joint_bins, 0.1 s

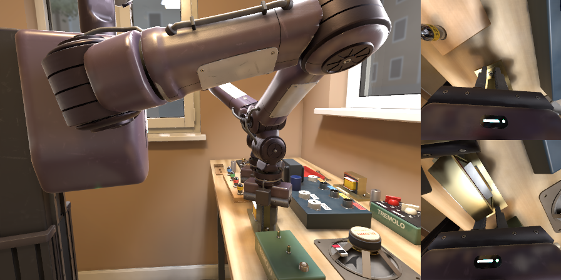R joints 105 23 -119 109 -64 6 131, 422 -79 23, 0 0 -100, 68 -74 0, 20. L joints 108 11 -125 95 -58 15 36, 469 37 23, 0 0 -100, 68 -74 0, 18. Torso joints 685. Base. Camera 120 -562 338, 30 94 -15, 95 -31 -2

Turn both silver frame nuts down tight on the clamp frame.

132 126 123 128 133 131 99 58 124 131 133 128 122 125 155 58 128 128 128 128
